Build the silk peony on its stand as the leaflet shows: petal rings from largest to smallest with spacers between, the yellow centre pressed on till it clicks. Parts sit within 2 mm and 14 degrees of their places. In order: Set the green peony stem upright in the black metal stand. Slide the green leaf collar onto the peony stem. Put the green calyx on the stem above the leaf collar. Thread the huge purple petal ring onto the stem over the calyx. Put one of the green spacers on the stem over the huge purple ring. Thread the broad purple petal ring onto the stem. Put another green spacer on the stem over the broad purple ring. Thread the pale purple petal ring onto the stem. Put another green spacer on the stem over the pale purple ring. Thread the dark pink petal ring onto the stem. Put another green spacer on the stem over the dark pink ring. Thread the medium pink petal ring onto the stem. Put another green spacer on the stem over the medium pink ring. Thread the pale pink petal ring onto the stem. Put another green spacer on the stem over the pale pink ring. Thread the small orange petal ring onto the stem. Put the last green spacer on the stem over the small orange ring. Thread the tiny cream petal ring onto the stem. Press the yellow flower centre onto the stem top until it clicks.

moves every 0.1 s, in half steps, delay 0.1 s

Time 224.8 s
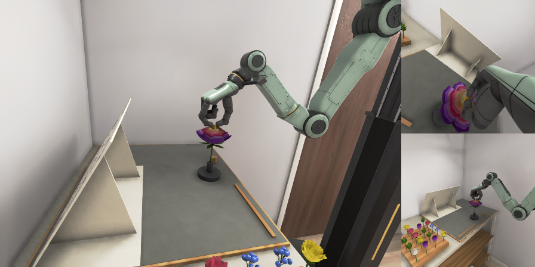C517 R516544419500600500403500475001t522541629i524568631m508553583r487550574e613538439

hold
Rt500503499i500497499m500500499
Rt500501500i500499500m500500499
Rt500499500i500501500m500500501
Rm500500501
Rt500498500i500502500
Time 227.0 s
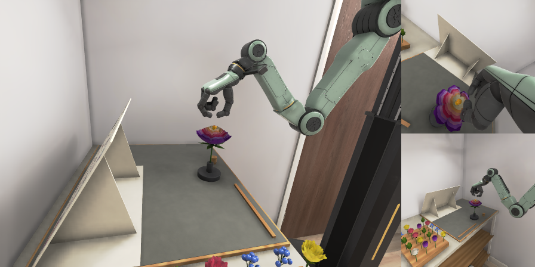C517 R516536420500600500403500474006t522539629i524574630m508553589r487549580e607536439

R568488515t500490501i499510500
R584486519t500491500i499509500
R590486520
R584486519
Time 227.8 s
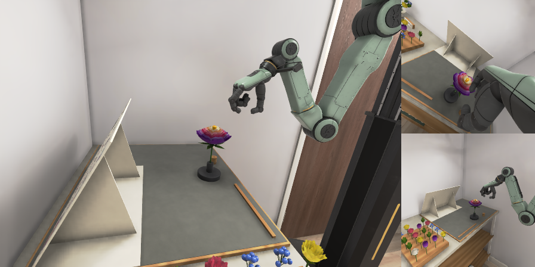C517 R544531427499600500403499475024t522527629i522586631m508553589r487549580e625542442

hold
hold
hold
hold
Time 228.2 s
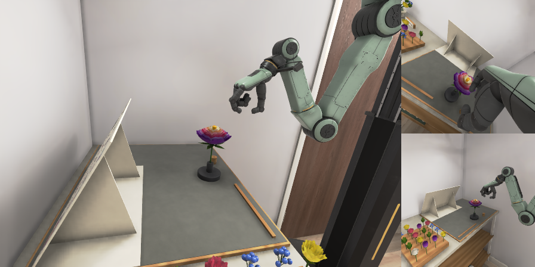C517 R544531427500600500403500475024t522527629i522586631m508553589r487549580e625542442

hold
hold
hold
hold
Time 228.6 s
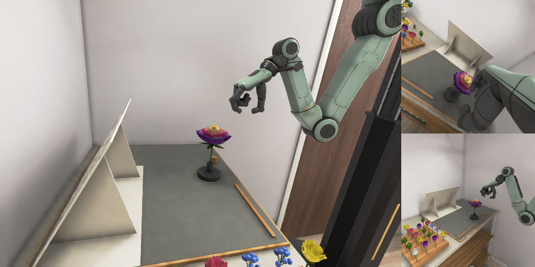C517 R545531427500600500403500475024t522527629i522586631m508553589r487549580e625542442

hold
hold
hold
hold
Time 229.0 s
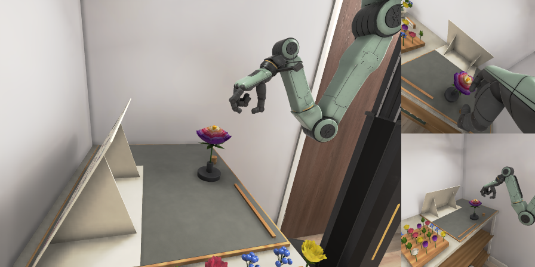C517 R545531427500600500403500475024t522527629i522586631m508553589r487549580e625542442

done
